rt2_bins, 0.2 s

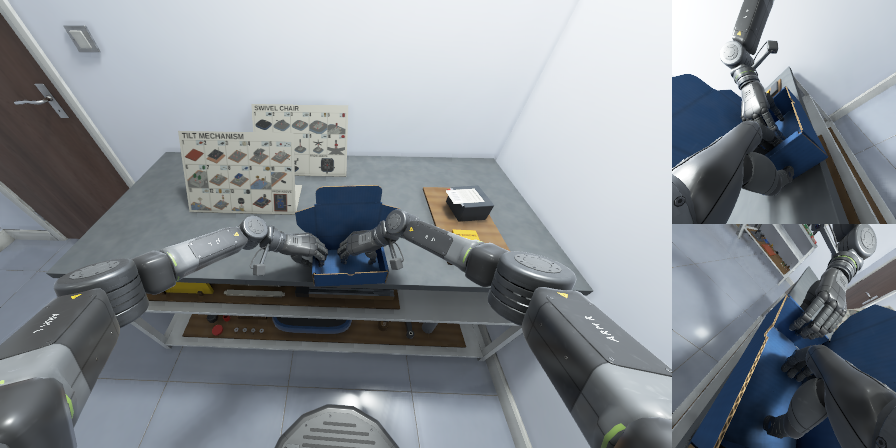R 560 -31 778, 17 2 -98, 0 100 2, 67, tips 16 3 124, 21 87 125, 4 85 125, -13 86 122, -27 88 109. L 525 104 798, 12 -26 -96, -15 95 -27, 13, tips 15 -39 123, 21 -66 124, 4 -68 124, -12 -68 122, -28 -69 109. Base. Head 4 45. Camera 77 6 1440, 70 4 -72, 6 -100 0

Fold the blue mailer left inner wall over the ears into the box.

0 128 128 128 128 128 128 129 127 130 128 128 127 128 128 128 128 128 128 128 128 128 128 128 128 130 104 124 127 255 129 126 126 127 129 128 128 128 128 128 129 127 128 128 128 128 128 128 128 128
